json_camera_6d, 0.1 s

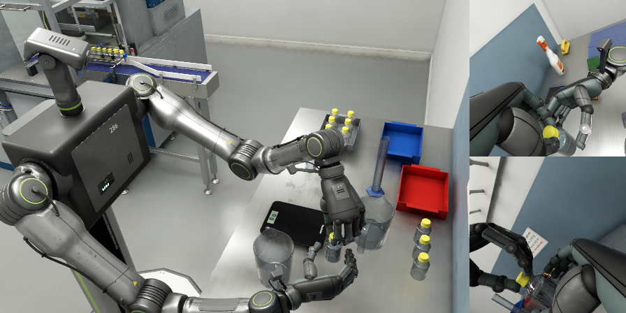R 265 257 1070, 39 -60 70, 92 19 -35, 64, tips 18 15 148, 25 97 149, 5 97 149, -15 98 145, -33 99 130. L 261 207 1044, 9 78 62, -28 -57 77, 16, tips 19 -38 148, 25 -73 149, 5 -72 148, -15 -68 145, -32 -70 130. Camera 1073, -8 -78 -62
{"right": {"position": [0.265, 0.257, 1.070], "rotation": [-0.079, -0.782, -0.619, 0.917, 0.186, -0.353], "gripper": 0.064, "thumb": [0.018, 0.015, 0.148], "index": [0.025, 0.097, 0.149], "middle": [0.005, 0.097, 0.149], "ring": [-0.015, 0.098, 0.145], "little": [-0.033, 0.099, 0.130]}, "left": {"position": [0.261, 0.207, 1.044], "rotation": [-0.956, 0.240, -0.170, -0.281, -0.574, 0.769], "gripper": 0.016, "thumb": [0.019, -0.038, 0.148], "index": [0.025, -0.073, 0.149], "middle": [0.005, -0.072, 0.148], "ring": [-0.015, -0.068, 0.145], "little": [-0.032, -0.070, 0.130]}}

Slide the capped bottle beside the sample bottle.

{"right": {"position": [0.254, 0.268, 1.049], "rotation": [-0.080, -0.782, -0.619, 0.917, 0.186, -0.353], "gripper": 0.068, "thumb": [0.018, 0.013, 0.148], "index": [0.025, 0.099, 0.149], "middle": [0.005, 0.099, 0.149], "ring": [-0.015, 0.100, 0.145], "little": [-0.033, 0.101, 0.130]}, "left": {"position": [0.261, 0.197, 1.066], "rotation": [-0.951, 0.249, -0.184, -0.298, -0.571, 0.765], "gripper": 0.002, "thumb": [0.020, -0.060, 0.141], "index": [0.024, -0.060, 0.145], "middle": [0.005, -0.063, 0.145], "ring": [-0.015, -0.068, 0.145], "little": [-0.032, -0.070, 0.130]}}
